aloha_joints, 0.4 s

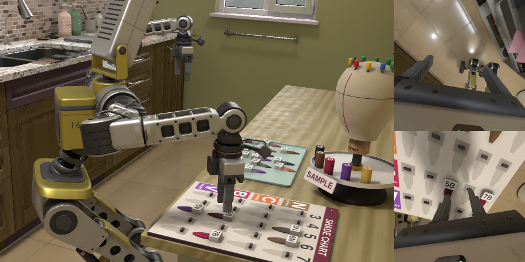R joints 73 118 -63 103 -79 100 -4, 205 -573 65, 0 0 -100, -15 -99 0, 39. L joints 148 57 -128 93 119 -102 29, 405 343 180, 0 0 -100, 0 -100 0, 110. Torso joints 222. Base. Camera -238 -1503 568, 35 89 -31, 94 -35 5
[2.588, 0.996, -2.236, 1.627, 2.078, -1.784, 0.507, 1.00, 1.270, 2.067, -1.097, 1.798, -1.383, 1.737, -0.074, 0.36, 0.222, 0.000, 0.000, 0.000]

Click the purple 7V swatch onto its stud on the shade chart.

[2.587, 0.999, -2.237, 1.632, 2.076, -1.780, 0.508, 1.00, 1.297, 1.854, -1.024, 1.972, -1.385, 1.801, -0.468, 0.36, 0.224, 0.000, 0.000, 0.000]
